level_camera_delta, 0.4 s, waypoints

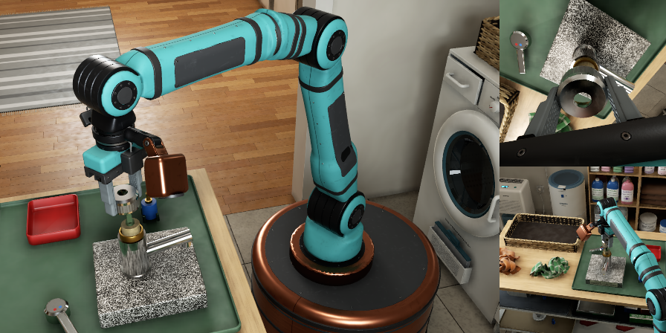R -223 645 832, 0 100 0, 55 0 84, 54. Camera 1712, 0 57 82, 100 -1 0

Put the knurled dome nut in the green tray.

R402488507500542499490
